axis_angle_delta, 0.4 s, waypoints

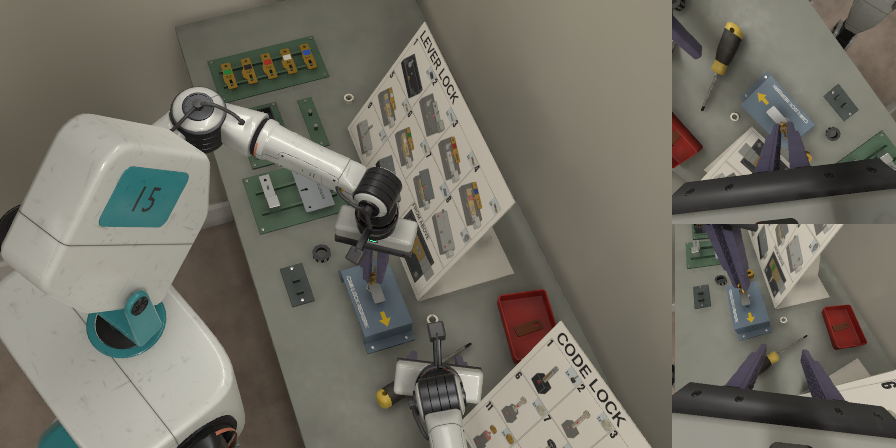R 461 -204 101, 42 38 -82, 67 -74 0, 64. L 499 -7 88, 0 0 -100, -55 83 0, 12. Base. Camera -56 -583 1546, 33 41 -85, 76 -65 -1

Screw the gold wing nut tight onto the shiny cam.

right position: 0.0 0.0 0.0; rotation: 0.05 -0.04 1.00 0.4
left position: -0.1 0.0 -0.2; gripper: 0.0
base: 0.0 0.0 0.0
